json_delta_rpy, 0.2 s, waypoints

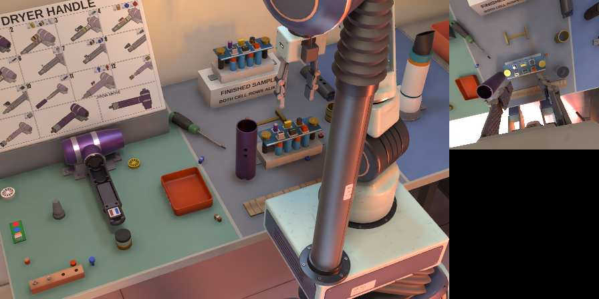R 382 -51 200, 2 0 -100, 0 -100 0, 63. Base. Camera -633 562 1125, 67 -29 -68, -39 -92 0

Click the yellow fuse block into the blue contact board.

{"arm": {"position": {"x": -41.6, "y": 6.0, "z": 24.1}, "rotation": {"roll": 0.1, "pitch": 0.8, "yaw": 0.0}, "grip": 0.51}, "base": {"forward": 0.4, "left": 0.2, "turn_left": 0.0}}
